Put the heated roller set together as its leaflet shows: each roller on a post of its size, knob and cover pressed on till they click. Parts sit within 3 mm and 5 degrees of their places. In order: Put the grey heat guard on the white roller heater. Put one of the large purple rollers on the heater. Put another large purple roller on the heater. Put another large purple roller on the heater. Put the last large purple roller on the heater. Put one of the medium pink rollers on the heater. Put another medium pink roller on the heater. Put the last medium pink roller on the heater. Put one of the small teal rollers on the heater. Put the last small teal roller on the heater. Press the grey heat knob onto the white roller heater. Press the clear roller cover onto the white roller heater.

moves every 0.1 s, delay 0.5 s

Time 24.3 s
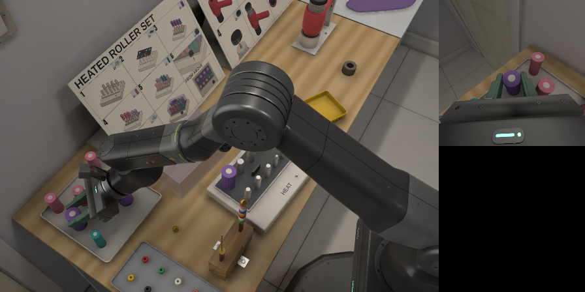C557 R408724346422557475469500595034e509616341

R509455502
R523458506500501499500
R536466511
R544473514500501500500
R547477515500501500500
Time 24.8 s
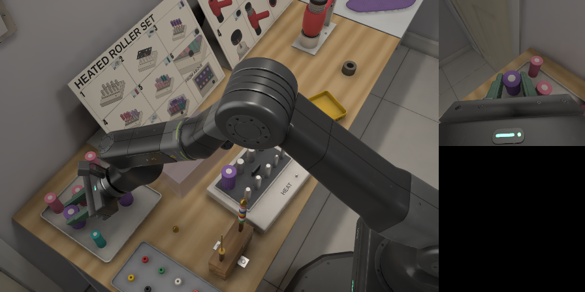C557 R408720346421556475469500595034e510613340

R548480515500501500500
R549483515500501500500
R550485516500501500500
R550486516500501500500
R551488516500501500500
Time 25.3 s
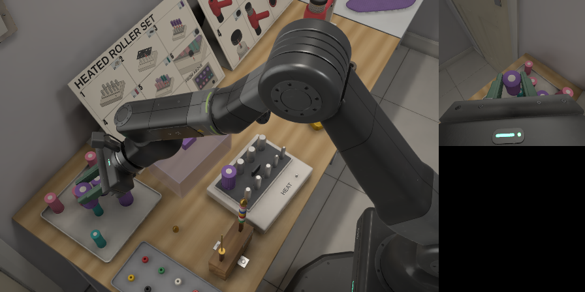C557 R425698351421557476471500596034e529591340

R551490515500501500500
R551491516500501500500
R551493516500502500500
R551496516
R551499516500501499500
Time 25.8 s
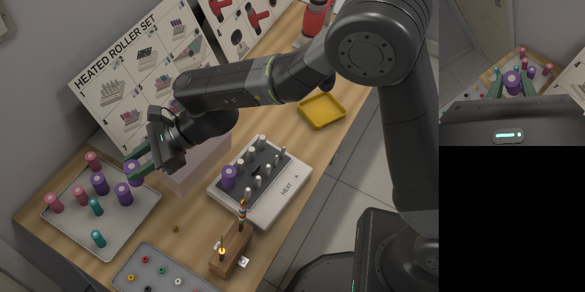C557 R449690359420557478474500596034e545581342

R551503516500501499500
R550508515500501500500
R546518514500501500500
R539527512500501500500
R524527508500501500500
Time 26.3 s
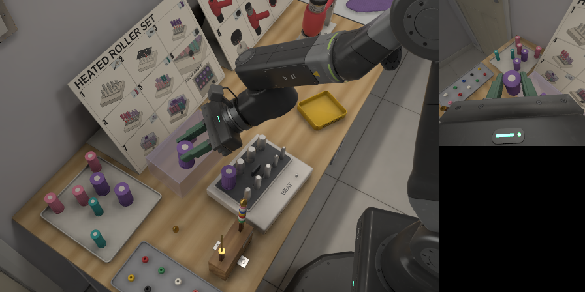C557 R478686368420556481476500597034e562573344

R510521503
R503512499
hold
hold
hold
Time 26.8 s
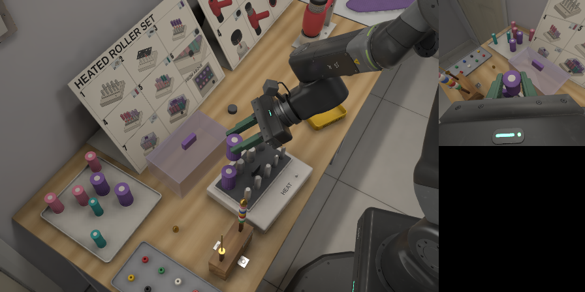C557 R503693376419557482478500598034e570574353

R500505500
R499510500
R499513500
R500516499
R500520499
